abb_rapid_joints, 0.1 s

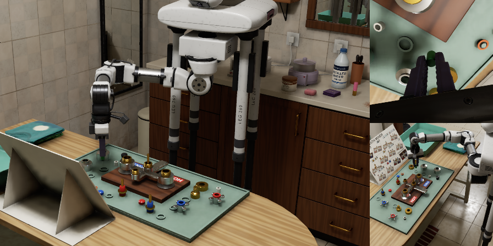R joints 77 94 -86 102 -85 93 -93, 696 -215 115, 0 0 -100, 87 49 0, 13. Torso joints 609. Base. Camera 2271 661 935, -88 -31 -36, -35 94 3
MoveAbsJ [76.5,93.6,-85.8,102.1,-85.5,93.4,-93.1], vmax, fine, tool0;
g_MoveTo 13.1;
Set_torso [608.7];
Set_base [0.0,0.0,0.0];

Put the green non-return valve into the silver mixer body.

MoveAbsJ [71.7,94.5,-85.1,104.0,-84.1,93.5,-86.4], vmax, fine, tool0;
g_MoveTo 0.0;
